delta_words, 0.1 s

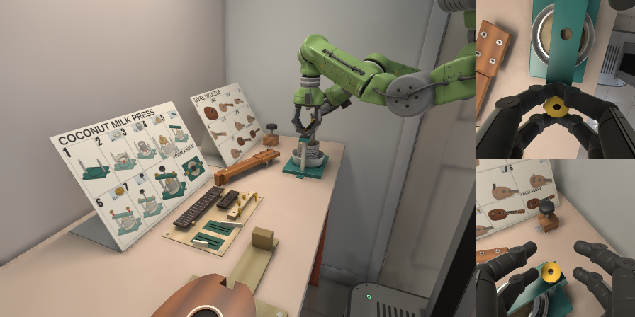R 298 244 1013, -45 64 62, 81 -1 59, 43, tips 18 -29 147, 18 30 146, -18 29 147, -18 -30 147. L 223 280 863, 0 100 0, 95 0 -32, 0, tips 20 3 144, 18 -2 145, -18 -3 144, -18 5 144. Base. Camera 440, 0 40 92, 100 1 0

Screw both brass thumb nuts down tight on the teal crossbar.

R right 3 up 8 away 1 tipnear 3 ccw 2 tipright 5 close 9t500505500i500495500m500495500r500505500 L down 1t498488493i500520488m500519489r500479488 B500500500
